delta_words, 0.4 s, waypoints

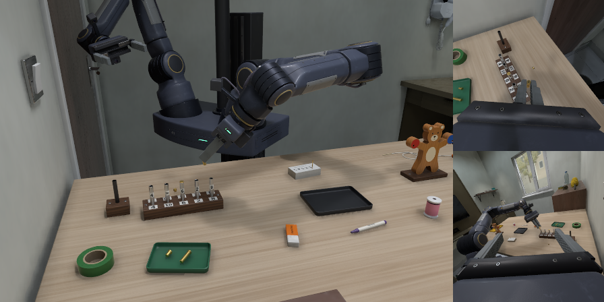R -293 112 1046, 69 10 -72, -72 22 -66, 110. L -51 307 746, -63 75 18, 30 2 96, 8. Camera 426, -1 37 93, 100 2 0

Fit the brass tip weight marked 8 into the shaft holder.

R left 1 away 1 tipaway 0 L right 21 down 12 near 25 tipaway 4 ccw 9 tipleft 13 close 2
